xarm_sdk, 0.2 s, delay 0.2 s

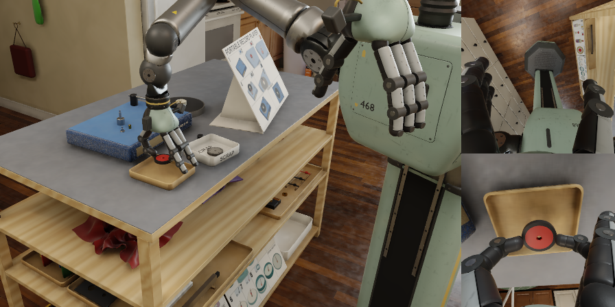R 421 -449 51, -2 2 -100, -42 91 3, 41, tips 0 -29 129, 23 87 141, 0 30 131, -23 86 142. L 395 115 379, 0 0 -100, 0 -100 0, 126, tips 0 76 145, 23 -74 147, 0 -74 147, -23 -74 147. Camera 860 457 573, -53 -72 -45, -82 58 3
right.set_servo_cartesian([421.1, -449.0, 51.5, 178.3, -0.2, -154.9])
right.set_gripper_position(273)
right.move_thumb(0.0, -28.7, 129.4)
right.move_index(23.0, 86.8, 141.5)
right.move_middle(0.0, 29.5, 130.6)
right.move_ring(-23.0, 86.2, 141.9)
left.set_servo_cartesian([394.6, 115.0, 379.3, -179.9, 0.1, 0.1])
left.set_gripper_position(850)
left.move_thumb(0.0, 75.7, 144.9)
left.move_index(23.0, -74.0, 146.6)
left.move_middle(0.0, -74.0, 146.6)
left.move_ring(-23.0, -74.0, 146.6)

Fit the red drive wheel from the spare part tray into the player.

right.set_servo_cartesian([423.3, -467.2, 60.2, 178.3, -0.2, -155.1])
right.set_gripper_position(173)
right.move_thumb(0.0, -23.6, 127.5)
right.move_index(23.0, 90.0, 139.1)
right.move_middle(0.0, 23.1, 128.6)
right.move_ring(-23.0, 89.4, 140.0)
left.set_servo_cartesian([394.7, 114.9, 379.3, -179.9, 0.1, 0.1])
